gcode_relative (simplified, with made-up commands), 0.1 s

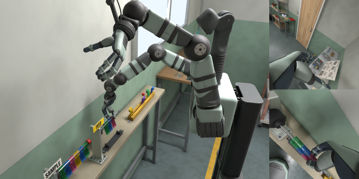R 544 -52 1017, -49 12 -87, 82 -28 -50, 15, tips 13 26 104, 20 53 105, 5 54 105, -8 36 47. L 441 421 1548, 79 44 -43, 60 -71 36, 81, tips 13 10 103, 18 -89 104, 3 -89 105, -11 -90 102. Base. Camera 226 963 1774, 16 -86 -48, -98 -19 1

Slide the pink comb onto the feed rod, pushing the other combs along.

T1 G91 G1 X2.8 Y9.5 Z0.4 A0.2 B0.1 C0.0 S0.2
